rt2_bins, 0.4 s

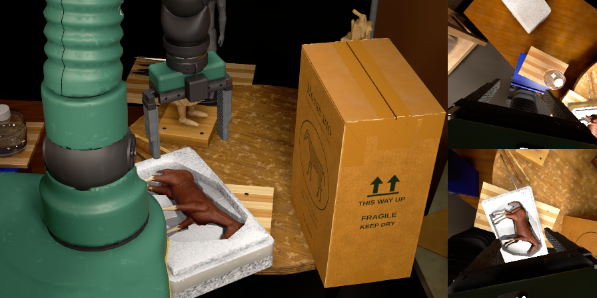R 298 -353 191, 0 -1 -100, 26 -97 1, 110. L 509 104 254, 0 0 -100, 0 -100 0, 110. Base. Camera -692 -215 893, 80 -16 -58, -19 -98 1

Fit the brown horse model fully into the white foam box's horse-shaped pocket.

0 129 127 128 128 128 128 0 128 128 128 128 128 128 0 128 128 128
